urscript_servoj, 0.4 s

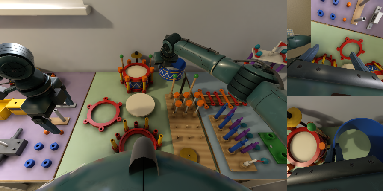R joints 75 12 -77 50 58 -62 30, 704 -97 127, 49 9 -87, 18 -98 0, 5. L joints 77 71 -76 130 88 -93 -31, 343 269 185, 1 -1 -100, 100 0 1, 100. Torso joints 367. Base. Head 0 48. Camera 108 0 545, 67 0 -74, 0 -100 0
servoj([1.3177, 0.2147, -1.3400, 0.8698, 1.0163, -1.0781, 0.5187]) # right
rq_move(243) # right
servoj([1.3421, 1.2380, -1.3208, 2.2730, 1.5281, -1.6311, -0.5477]) # left
rq_move(23) # left
set_torso([0.367])
set_base([0.000, 0.000, 0.0000])
set_head([-0.0002, 0.8382])

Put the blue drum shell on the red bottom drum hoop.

servoj([1.4423, 0.2710, -1.2831, 1.0482, 1.0586, -1.2778, 0.5635]) # right
rq_move(255) # right
servoj([1.3418, 1.2384, -1.3211, 2.2741, 1.5272, -1.6307, -0.5471]) # left
